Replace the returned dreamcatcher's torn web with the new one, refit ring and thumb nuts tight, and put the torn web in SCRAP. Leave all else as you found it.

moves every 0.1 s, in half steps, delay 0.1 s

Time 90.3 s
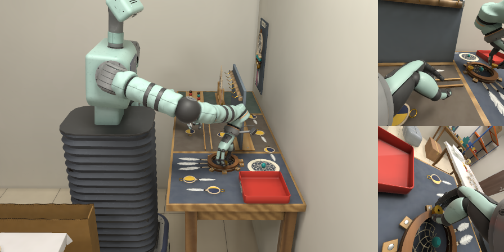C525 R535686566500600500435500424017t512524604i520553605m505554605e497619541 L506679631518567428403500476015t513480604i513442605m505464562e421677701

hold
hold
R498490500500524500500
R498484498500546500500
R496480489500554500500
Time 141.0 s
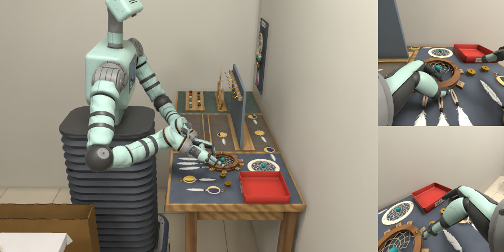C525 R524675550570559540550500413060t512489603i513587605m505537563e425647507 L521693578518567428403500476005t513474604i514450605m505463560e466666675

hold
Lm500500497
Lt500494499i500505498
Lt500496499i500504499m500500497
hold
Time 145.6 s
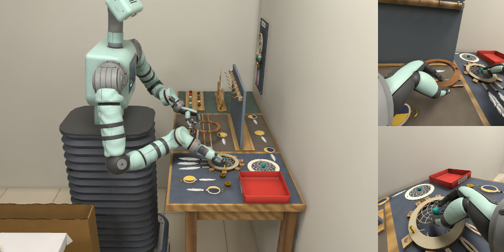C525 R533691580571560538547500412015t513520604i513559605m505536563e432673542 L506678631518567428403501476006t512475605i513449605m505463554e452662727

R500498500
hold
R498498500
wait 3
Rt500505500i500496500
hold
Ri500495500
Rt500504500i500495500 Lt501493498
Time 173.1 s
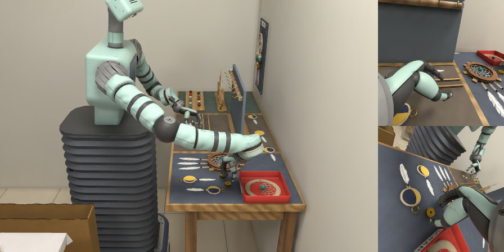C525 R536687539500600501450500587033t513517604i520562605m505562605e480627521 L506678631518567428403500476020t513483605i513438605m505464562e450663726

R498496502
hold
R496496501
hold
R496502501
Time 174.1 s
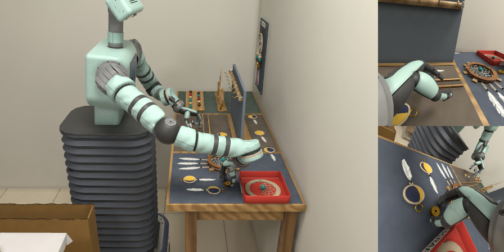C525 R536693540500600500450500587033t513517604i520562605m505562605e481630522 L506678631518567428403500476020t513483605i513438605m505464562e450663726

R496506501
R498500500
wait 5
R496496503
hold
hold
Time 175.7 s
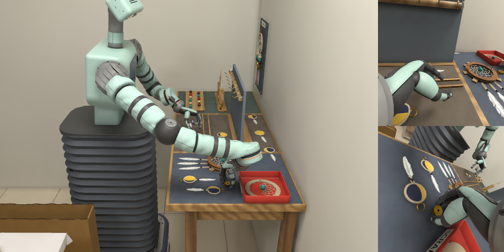C525 R536694540500600500450500587024t513520604i520558605m505557605e481631523 L506678631518567428403500476020t513483605i513438605m505464562e450663726

Rt500503500i500496500m500497500
Rt500499500i500495500m500501500
Rt500502500i500499500m500498499
Rt500509498i499497499m500495498
Rt501514497i499496499m500493498
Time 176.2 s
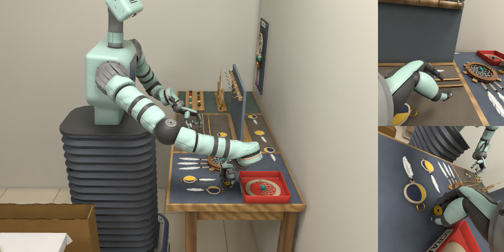C525 R536694540500600500450500587021t513520605i520554606m505555605e481631523 L506678631518567428403500476020t513483605i513438605m505464562e450663726

Rt501511497i499497498m500495498
R498494502t501511497i499495498m499495498
R498486502
R496474501
R496452501500492500500
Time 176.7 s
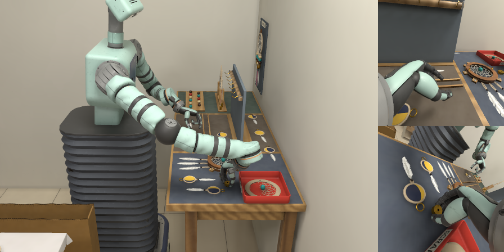C525 R536693540500600500450500587018t513523604i520555605m505553605e481630523 L506678631518567428403500476020t513483605i513438605m505464562e450663726

R498436511500482500500
R497444543500476500500t501511497m500494498
R498460580500472500500t501512497i499493499
R497478600500470500500t501513496i499493498m500493497
R496492606500470502500t501515496i499492498
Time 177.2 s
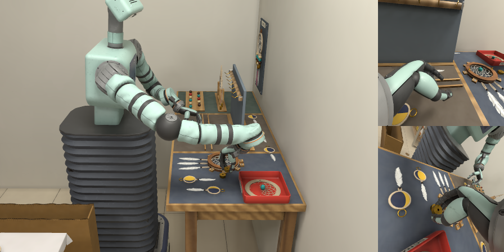C525 R536682546500600500438500579018t513523604i520555605m505553605e483625522 L506678631518567428403500476020t513483605i513438605m505464562e450663726

R497496608500472500500i499491497m500492497
R497496608500472500500t501516496
R495496609500472500500
R496496606502472500500
R497496596502474500500
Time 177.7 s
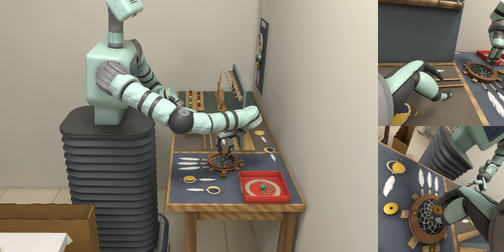C525 R535680579500600499417500556017t513523604i520554605m505552605e492627538 L506678631518567428403500476020t513483605i513438605m505464562e450663726

R496498580500480500500
R496502545500490500500
R498504513
R498504498
R497502496
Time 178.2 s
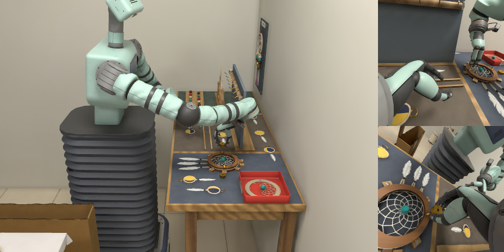C525 R535681596500600499410500543017t513523604i520554605m505552605e497628551 L506678631518567428403500476020t513483605i513438605m505464562e450663726

R498500498
hold
hold
hold
hold
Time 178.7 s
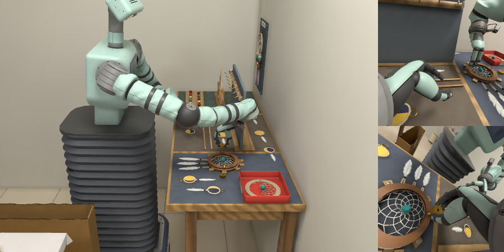C525 R535682596500600500410500543017t513523604i520554605m505552605e497628551 L506678631518567428403500476020t513483605i513438605m505464562e450663726

hold
hold
R498498498
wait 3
R498504500
R498512500
R498514500
R498512500
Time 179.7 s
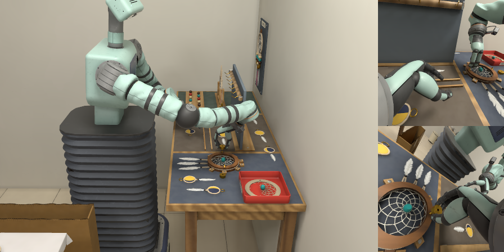C525 R535684595500600500410500543017t513523604i520554605m505552605e496629552 L506678631518567428403500476020t513483605i513438605m505464562e450663726

R498506500
R500502500
R498500500
Rt501516495m500494498
R496498501
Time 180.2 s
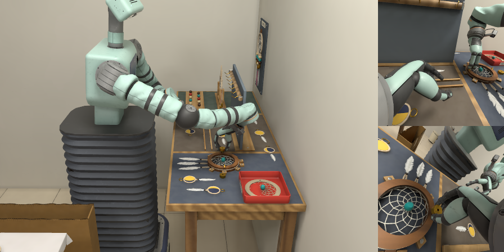C525 R535687596500600500410500543017t513523604i520554605m505552605e496630553 L506678631518567428403500476020t513483605i513438605m505464562e450663726

R496498499
R498500498
R500500498
hold
R498498500
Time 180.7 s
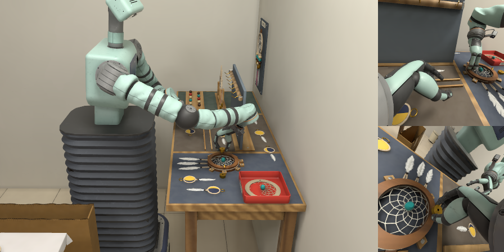C525 R535687596500600500410500543017t512523604i520554605m505553605e496631553 L506678631518567428403500476020t513483605i513438605m505464562e450663726

hold
hold
hold
R498500500
R498504498500502500500
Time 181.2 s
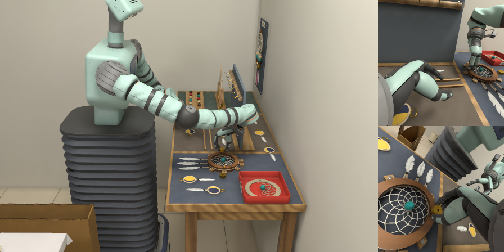C525 R535687596500600500410500543017t512523604i520554605m505553605e496631554 L506678631518567428403500476020t513483605i513438605m505464562e450663726

R498504498500518500500
R498502500500536498500
R496500499500548498500
R496498499502556500500
R498498498502560500500
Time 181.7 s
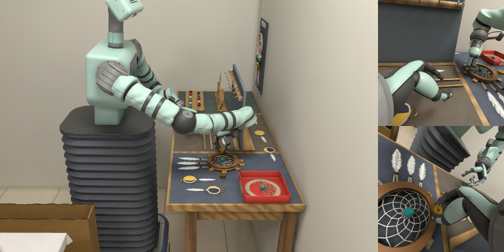C525 R535689596500600499426501567017t511524604i520554605m505553605e493633548 L506678631518567428403500476020t513483605i513438605m505464562e450663726

R498498498500562500500
R498498498500566500500
R498498500502572500500t504516495m500493497
R498498500502582500500
R498498498500592500500
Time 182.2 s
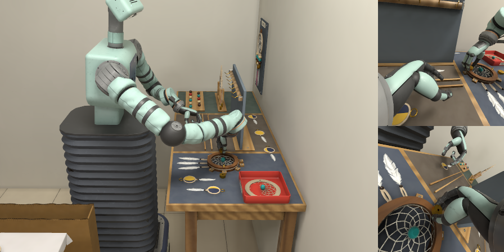C525 R535689596500600500482500598017t511524604i520554605m505553605e484638534 L506678631518567428403500476020t513483605i513438605m505464562e450663726

R498498500500600498500
R496500501502606498500
R496500503502608500500
R496500503500608500500
R499498504500608498500
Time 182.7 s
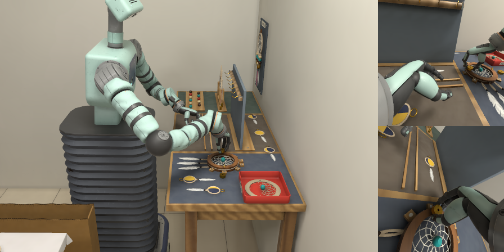C525 R535689595499600499572501569017t512523604i520554605m505552605e473642523 L506678631518567428403500476020t513483605i513438605m505464562e450663726

R499498504500610498500e481570562
R499498504500612498500
R501498504500610498500t505517495
R501498504498610498500
R499498504498608498500
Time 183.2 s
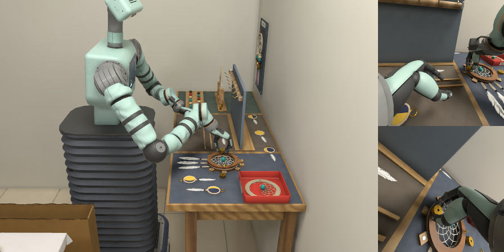C525 R535689595500600501596501472017t511523604i520553605m505552605e468659541 L506678631518567428403500476020t513483605i513438605m505464562e450663726

R499498504498596498500
R498500502498578500500
R496500503496544501500
R496500503496514501500
R498498502
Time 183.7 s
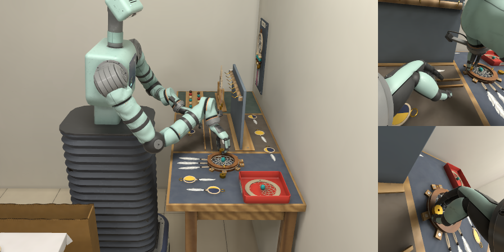C525 R535689596500600500557500418017t512523604i520553605m505553605e463668573 L506678631518567428403500476020t513483605i513438605m505464562e450663726

Rt506516495i498492498m500492497
Rt504512496i498494498m500494498
R498498500500498500500t501504499i500498499m500498499
R496496499500490500500t499499500i501500500m500501500e505500481
R496496501498462502500t499499500i501501500e510498439
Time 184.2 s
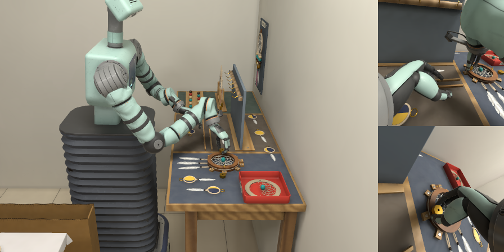C525 R535689596501600500557500418018t513523604i520554605m505553605e463668574 L506678631518567428403500476020t513483605i513438605m505464562e450663726

R498496500500432502500t499498500i500501500m500502500
R500496498500408500500t499498500i500502500m500502500
R498496498500394500500t500496500i499504500m500506500
R498498498500388502500m500505500
R498498498500386502500t501498500
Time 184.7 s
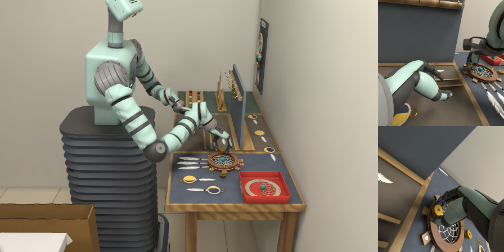C525 R535689596500600499598499483026t512519604i520558605m505558606e467661545 L506678631518567428403500476020t513483605i513438605m505464562e450663726

R498496498502386502500
R500494500502386502500i500501500
R500494500502386502500
R502496498502388502500
R504496497500388502500
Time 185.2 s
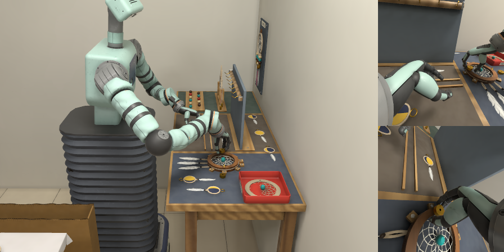C525 R534689595500600499561501579030t512518604i520560605m505561605e472641522 L506678631518567428403500476020t513483605i513438605m505464562e450663726

R504494499500388500500
R501494504502386502500e552496562
R499494504502386502500
R499494504500386502500
R499496504500388500500
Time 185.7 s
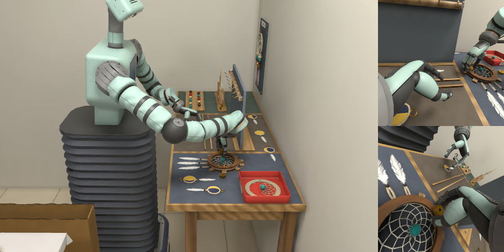C525 R535689595500600500459500591030t512518604i520561605m505561606e485635533 L506678631518567428403500476020t513483605i513438605m505464562e450663726

R498496502500400500500
R498494502498418500500
R498494502498452500500
hold
hold
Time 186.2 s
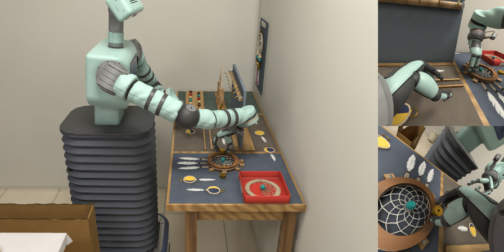C525 R535689595500600501410499544030t512518604i520561605m505561606e496630553 L506678631518567428403500476020t513483605i513438605m505464562e450663726

R498498498
Rt500502500i500498500m500497500
Rt500505500i500495500m500495500
Rm501495500
Rt500504500i500495500m501494500
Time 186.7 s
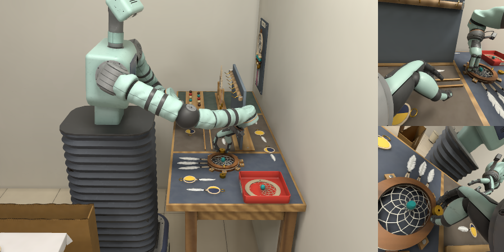C525 R535689595500600500410500543024t513521604i520558605m505558606e496630553 L506678631518567428403500476020t513483605i513438605m505464562e450663726

Rt500504500i500495500m500494500
Rt500499500i500495500m500499500
Rt500502500i500499500m500498499
Rt501509498i499497499m500495498
Rt501513497i499496498m500493497
Rt501511497
R498496498500504500500t501512497i499494498m499492497
R498496498500532498500
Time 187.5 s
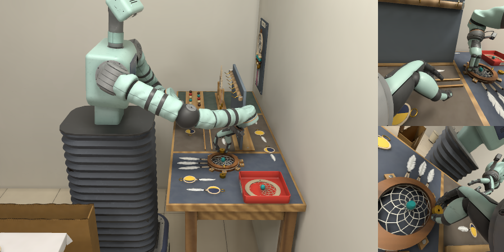C525 R535689595500600500410500543018t513523604i520554605m506554606e496630553 L506678631518567428403500476020t513483605i513438605m505464562e450663726

R498498498500566498500
R496498499500592500500
R497498496500608500500t501514496i499493498m500492497
R498498498502614500500t502516495i499492498m500491497
R498498498502614498500
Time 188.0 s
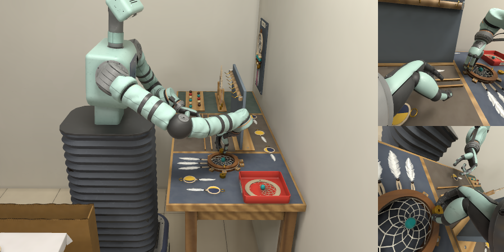C525 R535689595500600499455501589017t512524604i520554605m505554605e488634537 L506678631518567428403500476020t513483605i513438605m505464562e450663726

R500498498502614498500
R498498498502614500500m500490496
R498498498502614500500
R498498500502614498500
R496498501502614498500e472560523
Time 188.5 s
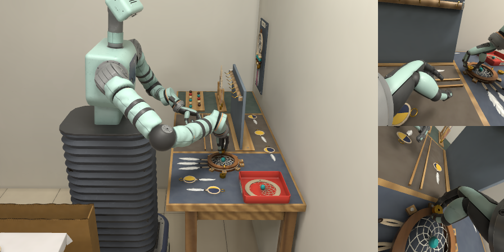C525 R535689595499600499558502581017t513524604i520554605m505554606e475637521 L506678631518567428403500476020t513483605i513438605m505464562e450663726

R498498500502616498500
R498498500500616498500
R498498500500614498500
R498498500498614498500
R498498500498614498500
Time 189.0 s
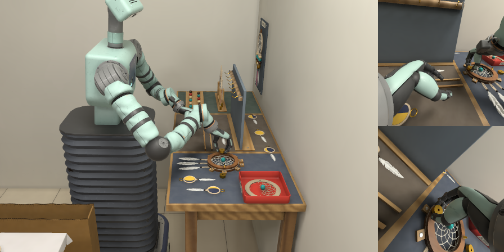C525 R535689595499600501599501486017t513524604i520554605m506554606e470655536 L506678631518567428403500476020t513483605i513438605m505464562e450663726

R498498500498602498500
R496498501498582498500
R496498501496546499500
R496498501498516500500
Rt500514496i499494498m499493497
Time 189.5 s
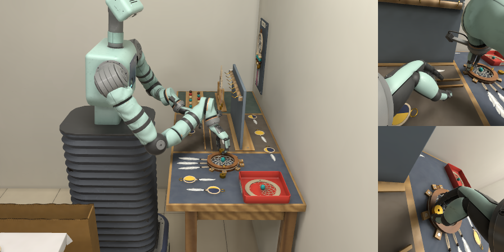C525 R535689595500600500558500419017t513523604i520553605m506553605e465667569 L506678631518567428403500476020t513483605i513438605m505464562e450663726

Rt500512497i499495498m500494498
hold
Rt500509498i499496499m500495499
R498498498500498500500t500503499i500498500m500498499
R498498498500490500500t500499500i500501500m499500500
R500496498500464500500t500499500i500501500m500501500
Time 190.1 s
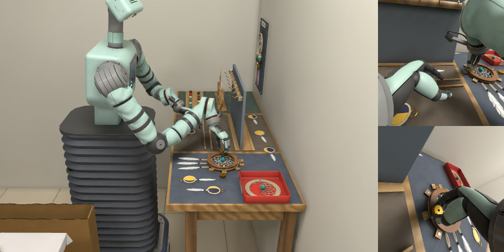C525 R535689595500600500558500418018t513523604i520554605m506554606e465667570 L506678631518567428403500476020t513483605i513438605m505464562e450663726

R500496500500434500500t500498500i500502500m500502500e523474390
R498498498500408500500t500498500i500502500m500503500
R497498496500392500500t500496500i500505500m500506499
R498496498500386502500t500496500i500505500
R498496500500386502500t500498500m500503500
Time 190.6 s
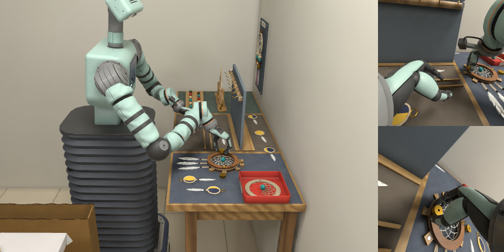C525 R535689595501600499596499472025t513520605i520557605m505557606e470657541 L506678631518567428403500476020t513483605i513438605m505464562e450663726

R498496500502386502500m500501500
R498494498502386502500t500501500
R500494498502386502500
R502494498502386502500
R504494499502388502500
